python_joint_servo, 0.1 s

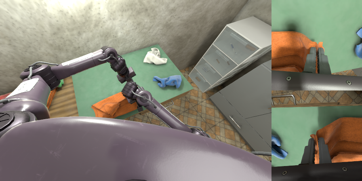R joints 16 6 -59 99 -11 -107 32, 388 24 110, 25 -24 -94, -54 77 -34, 7. L joints 55 40 -72 90 -65 -16 -19, 506 106 109, 12 -31 -94, 54 -78 33, 4. Torso joints 798. Base. Head 10 62. Camera 121 8 729, 46 8 -88, 17 -99 0
right.servo_j([0.287, 0.099, -1.022, 1.727, -0.187, -1.871, 0.552])
right.gripper.move(0.007)
left.servo_j([0.967, 0.705, -1.252, 1.570, -1.142, -0.285, -0.332])
left.gripper.move(0.004)
torso.move(0.798)
base.move(0.000, 0.000, 0.000)
head.move(0.173, 1.081)

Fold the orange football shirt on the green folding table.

right.servo_j([0.290, 0.099, -1.034, 1.731, -0.186, -1.877, 0.562])
right.gripper.move(0.008)
left.servo_j([0.960, 0.723, -1.248, 1.594, -1.133, -0.288, -0.330])
left.gripper.move(0.001)
base.move(-0.017, 0.023, 0.000)
